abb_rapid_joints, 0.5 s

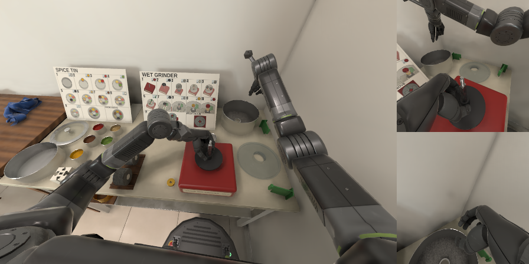R joints 69 6 -28 55 0 -87 75, 721 -202 195, 28 19 -94, 58 -81 0, 24, tips 15 28 124, 24 66 125, 6 67 126, -10 41 66, -21 39 60. L joints 41 33 -42 122 66 -74 35, 359 5 138, -32 -40 -86, -77 63 -1, 12, tips 15 -28 124, 15 -66 125, 7 -45 63, -10 -43 56, -22 -42 51. Torso joints 307. Base. Head 7 47. Camera 87 10 576, 65 8 -75, 12 -99 0
T_ROB_R: MoveAbsJ [69.1,6.5,-27.6,55.1,0.2,-87.0,75.1], vmax, fine, tool0;
T_ROB_R: g_MoveTo 23.9;
T_ROB_R: Set_thumb [15.3,27.5,124.4];
T_ROB_R: Set_index [23.7,66.3,125.2];
T_ROB_R: Set_middle [6.1,66.6,125.5];
T_ROB_R: Set_ring [-9.8,40.6,66.0];
T_ROB_R: Set_little [-21.4,39.2,59.8];
T_ROB_L: MoveAbsJ [40.6,32.5,-42.4,121.8,66.1,-73.7,34.6], vmax, fine, tool0;
T_ROB_L: g_MoveTo 12.1;
T_ROB_L: Set_thumb [15.2,-28.3,124.3];
T_ROB_L: Set_index [14.9,-65.6,125.1];
T_ROB_L: Set_middle [6.7,-45.1,62.7];
T_ROB_L: Set_ring [-10.1,-43.3,55.7];
T_ROB_L: Set_little [-21.9,-41.8,50.8];
Set_torso [307.3];
Set_base [0.0,0.0,0.0];
Set_head [6.9,46.9];

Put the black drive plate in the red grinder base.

T_ROB_R: g_MoveTo 24.2;
T_ROB_R: Set_thumb [15.3,27.5,124.2];
T_ROB_R: Set_index [23.8,66.5,125.2];
T_ROB_R: Set_middle [6.2,66.5,125.8];
T_ROB_R: Set_ring [-9.9,40.9,66.1];
T_ROB_R: Set_little [-21.0,39.1,60.3];
T_ROB_L: MoveAbsJ [37.5,32.7,-43.6,120.0,64.5,-70.6,31.8], vmax, fine, tool0;
T_ROB_L: g_MoveTo 0.0;
T_ROB_L: Set_thumb [16.7,-47.4,118.5];
T_ROB_L: Set_index [17.9,-46.1,118.5];
T_ROB_L: Set_middle [6.7,-45.3,62.8];
T_ROB_L: Set_ring [-10.2,-43.6,55.5];
T_ROB_L: Set_little [-21.2,-41.0,51.3];
